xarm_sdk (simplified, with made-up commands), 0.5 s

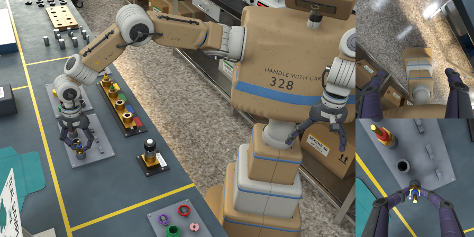R 283 -700 45, 0 0 -100, -11 99 0, 16, tips 0 -17 145, 0 16 146. L 282 31 193, 0 0 -100, 0 -100 0, 126, tips 0 75 146, 0 -74 147. Base. Camera 1032 -276 828, -77 -10 -63, -16 99 4
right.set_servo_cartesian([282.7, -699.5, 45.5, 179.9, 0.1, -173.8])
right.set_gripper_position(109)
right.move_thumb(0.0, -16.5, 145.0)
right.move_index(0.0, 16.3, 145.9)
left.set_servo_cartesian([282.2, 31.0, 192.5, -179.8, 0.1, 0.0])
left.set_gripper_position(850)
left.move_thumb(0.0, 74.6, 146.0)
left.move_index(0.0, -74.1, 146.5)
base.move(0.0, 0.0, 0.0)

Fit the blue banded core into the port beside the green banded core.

right.set_servo_cartesian([244.8, -691.0, 78.4, 179.8, 0.0, -148.6])
right.set_gripper_position(11)
right.move_thumb(0.0, -2.4, 138.8)
right.move_index(0.0, -6.3, 135.5)
left.set_servo_cartesian([282.1, 31.3, 192.6, -179.9, 0.1, 0.0])
